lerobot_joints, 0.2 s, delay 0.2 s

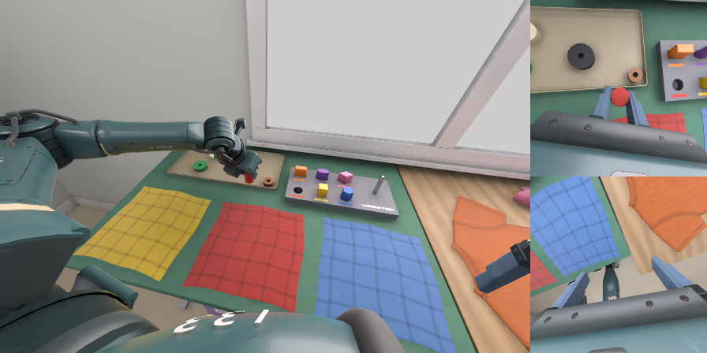R joints 106 69 -89 131 -75 98 -117, 328 -257 965, 0 0 -100, 0 -100 0, 110. L joints 85 63 -93 116 -120 66 55, 506 267 863, 50 -2 -87, -7 -100 -1, 27. Torso joints 315. Base. Head 24 41. Camera 106 34 1251, 69 31 -66, 41 -91 0
{"right_j1.pos": 105.9, "right_j2.pos": 68.9, "right_j3.pos": -89.2, "right_j4.pos": 130.6, "right_j5.pos": -75.4, "right_j6.pos": 98.1, "right_j7.pos": -117.3, "right_grip.pos": 100, "left_j1.pos": 84.8, "left_j2.pos": 63.5, "left_j3.pos": -92.9, "left_j4.pos": 115.9, "left_j5.pos": -120.3, "left_j6.pos": 66.0, "left_j7.pos": 55.4, "left_grip.pos": 24, "t1.pos": 315.3, "forward.pos": 0.0, "left.pos": 0.0, "turn_left.pos": 0.0, "pan.pos": 24.1, "tilt.pos": 41.2}

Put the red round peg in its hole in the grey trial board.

{"right_j1.pos": 105.9, "right_j2.pos": 69.0, "right_j3.pos": -89.2, "right_j4.pos": 130.6, "right_j5.pos": -75.4, "right_j6.pos": 98.1, "right_j7.pos": -117.3, "right_grip.pos": 100, "left_j1.pos": 83.3, "left_j2.pos": 49.6, "left_j3.pos": -91.6, "left_j4.pos": 116.0, "left_j5.pos": -124.7, "left_j6.pos": 73.6, "left_j7.pos": 67.7, "left_grip.pos": 0, "t1.pos": 315.3, "forward.pos": 0.0, "left.pos": 0.0, "turn_left.pos": 0.0, "pan.pos": 24.1, "tilt.pos": 41.2}
